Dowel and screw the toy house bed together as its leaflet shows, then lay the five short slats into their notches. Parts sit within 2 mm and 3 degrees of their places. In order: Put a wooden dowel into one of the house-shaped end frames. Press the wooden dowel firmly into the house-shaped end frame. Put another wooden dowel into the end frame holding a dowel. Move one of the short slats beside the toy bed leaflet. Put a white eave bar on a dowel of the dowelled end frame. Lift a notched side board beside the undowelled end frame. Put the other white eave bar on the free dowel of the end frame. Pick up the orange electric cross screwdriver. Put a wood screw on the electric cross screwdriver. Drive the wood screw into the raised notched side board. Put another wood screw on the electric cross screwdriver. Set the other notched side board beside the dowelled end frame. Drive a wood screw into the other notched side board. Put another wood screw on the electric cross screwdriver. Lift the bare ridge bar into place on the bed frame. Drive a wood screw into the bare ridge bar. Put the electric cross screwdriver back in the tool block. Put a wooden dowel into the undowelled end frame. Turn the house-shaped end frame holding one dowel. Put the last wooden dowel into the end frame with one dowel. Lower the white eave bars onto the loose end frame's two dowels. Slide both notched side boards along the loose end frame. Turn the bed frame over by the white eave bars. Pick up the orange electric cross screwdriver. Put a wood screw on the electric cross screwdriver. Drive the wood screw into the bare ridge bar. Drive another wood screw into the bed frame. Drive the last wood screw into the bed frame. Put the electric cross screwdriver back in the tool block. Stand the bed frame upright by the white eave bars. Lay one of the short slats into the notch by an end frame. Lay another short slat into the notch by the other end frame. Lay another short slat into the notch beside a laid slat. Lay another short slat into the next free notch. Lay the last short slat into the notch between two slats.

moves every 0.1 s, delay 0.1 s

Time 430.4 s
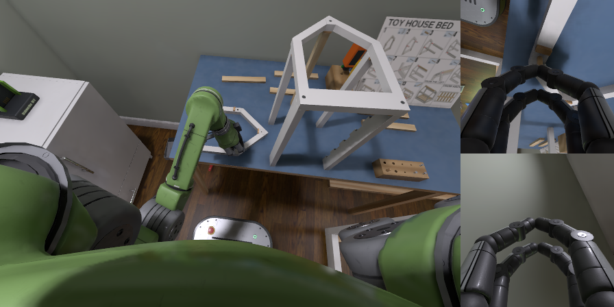C564 R591469309454450573527413458000t519491646i518504646m482507646r482494646e608576259 L507641330533594507482499598000t518505644i518497645m482496645r482505645e457617263

Lt500506502i500501500m500499500r500500501
Lt500502501i500507497m500506498r500495498
Lm500506497r500494497
Lt501500502m500508497r500493497
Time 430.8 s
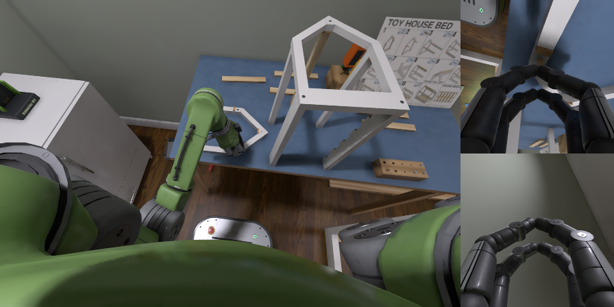C564 R591469309454450573527413458000t519491646i518504646m482507646r482494646e608576260 L507642330533594507482498598000t518506642i518496646m482494646r482507646e457617263

L501512498
L500507498499500499500
L499500498500500499500
L499495499
L499489500
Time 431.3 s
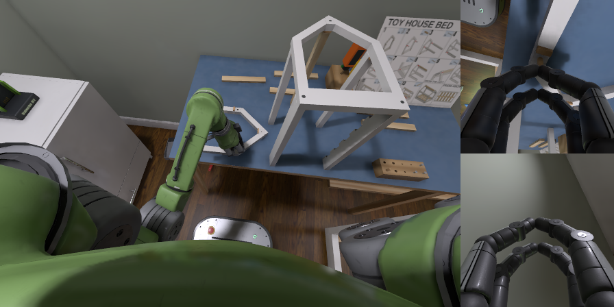C564 R591469309454450573527413458000t519491646i518504646m482507646r482494646e608576259 L507641329533594508482498598000t518507644i518496646m482495646r482507646e457617263

L499484500t500497499i500509496m500509496r500491496
L498482499500500500500i500511495m500511495r500489495
L499485498t500495498i500512494m500512494r500488494
Lt500494498i500513494m500513494r500487494
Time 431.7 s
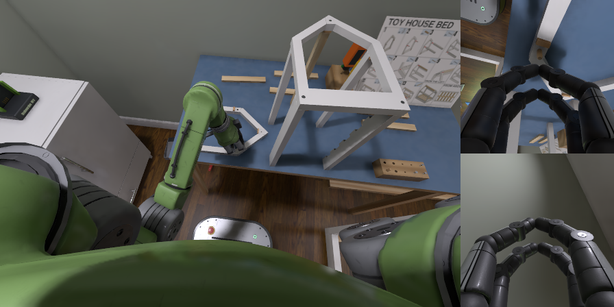C564 R591469309454450573527413458000t519491646i518504646m482507646r482494646e608576259 L507636329533594507482499598000t518508645i518496646m482495646r482507646e457613263

Lt500493497i500514493m500514493r500486493
Lt500493497i500516492m500515492r500484493
L499496500t500496499i500511495m500510496r500489496
L499493500t500501500i500504498m500503498r500496498
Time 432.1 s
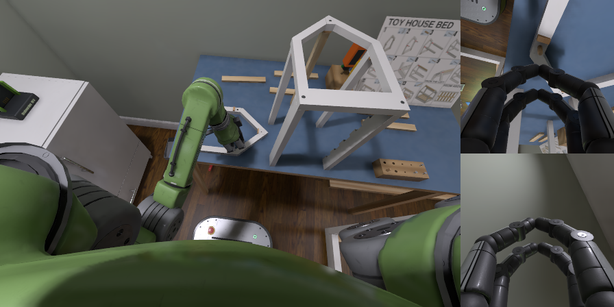C564 R591469309454450573527413458000t519491646i518504646m482507646r482494646e608576259 L507634329533594507482499598000t518507645i518496646m482496646r482506646e457612264

L499494500t500501500r500497498
L499497499
Lm500504498
hold
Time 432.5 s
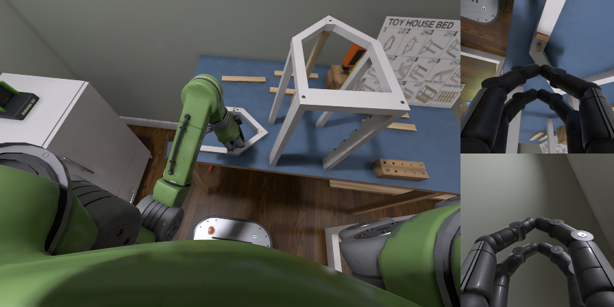C564 R591469309454450573527413458000t519491646i518504646m482507646r482494646e608576259 L507632329533594507482499598000t518509645i518496646m482495646r482507646e458611264

Ri500497498
R490507501499500498500t500497500i500502500m500502500r500498500 L494494508499498499500
R479517505498501496500t500484502i500518502m500517502r500482502 L487486519498495497500
R468528510496501495500t500472501i500532501m500531501r500468501 L479478531497490495500e502486522
R461537514494502493500t500473500i500532500m500531500r500468500 L474473539495486493500e500485531
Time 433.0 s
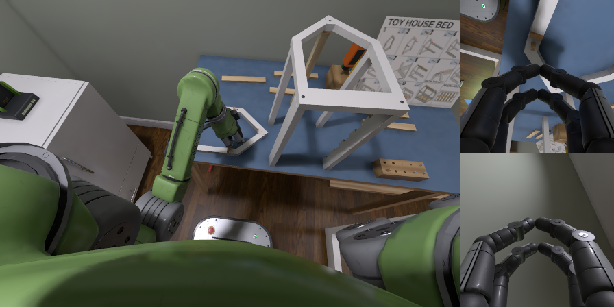C564 R587473310453452574525412459005t519487646i518507647m482510646r482491646e606578260 L505629334535593507479501598000t518509645i518496646m482495646r482507646e458608267

R457541515494502491500t500484499m500521499r500479499 L470471543494483491500e497482535
R456542515493501491500i500510499m500509499r500491499 L467471544493481489500e492483536
R456543514493501491500r500498500 L465473542492478488500
R457543514493501490500 L464476540491475487500
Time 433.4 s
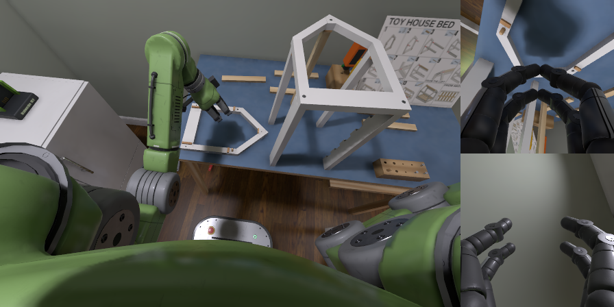C564 R570489317451464579514407466061t519461647i518538647m482539647r482460647e596589264 L493617352545589507457514589000t518509645i518496646m482495646r482507646e457600281

R457543514492501489500m500499500r500501500 L463479536491474487500
R458544514492501489500 L464483532490474486500
R458544514492500489500i500499500 L465487529490473486500
R458544515492500489500t500501500r500501500 L465491525491473486500
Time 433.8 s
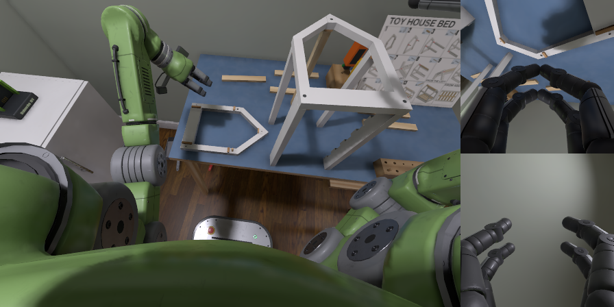C564 R552509324448479583500403475062t519461647i518539647m482539647r482461647e582599270 L478607368558580513433538564000t518509645i518496646m482495646r482507646e449593292

R459544515491500489500m500499500 L466494521491473487500m500503499
R459544514491500488500r500501500 L466497519490474487500r500497499
R460545514491500488500 L465500516490474486500
R460546515491500487500 L464502513491473486500
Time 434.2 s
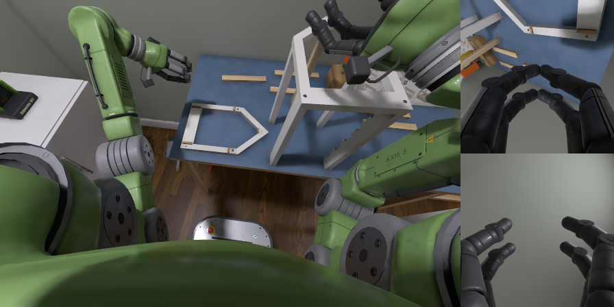C564 R534528331447496585485402486060t519462647i518538647m482539647r482461647e565607272 L464604379566571526425560528000t518509645i518496646m482494646r482507646e442591295

R460546515491499487500 L462507509491473486500
R460545514491499487500 L460510507490474486500
R460546514490499487500 L459514503490475487500
R460546515490498487500 L459518500491477488500
